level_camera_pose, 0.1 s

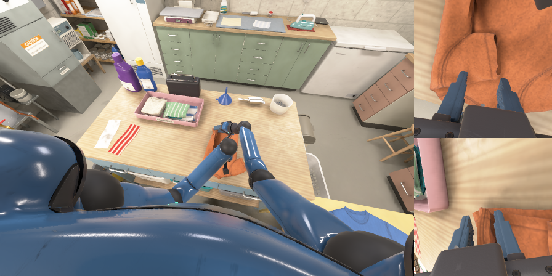R 72 769 547, -60 68 43, 73 68 -6, 32. L 68 737 312, -10 98 16, 99 12 -12, 44. Base. Camera 803, 0 85 53, 100 0 0
R518692387440568543573568494032 L517684328490598516599512488044 B500500500

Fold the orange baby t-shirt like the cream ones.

R518692387447573542579561492035 L514682327498598519599505487041
